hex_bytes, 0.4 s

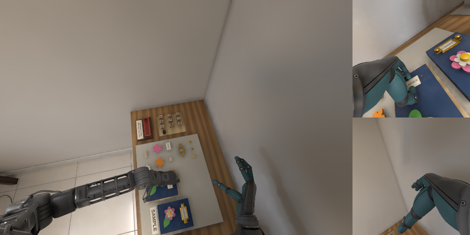R 185 558 96, -46 38 80, 66 -46 59, 96, tips 15 -12 123, 21 106 124, 4 106 125, -13 107 122. L -35 862 87, 2 100 -4, -98 1 -20, 12, tips 18 -28 107, 18 -64 109, 6 -45 64, -10 -42 57. Base. Camera 901, 0 87 50, 100 0 0

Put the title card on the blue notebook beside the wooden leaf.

8008008008008008000008008008008008008008008008008008008007E07E1705800800800B767E38928147E172E80380080D82E7FF803827800800800
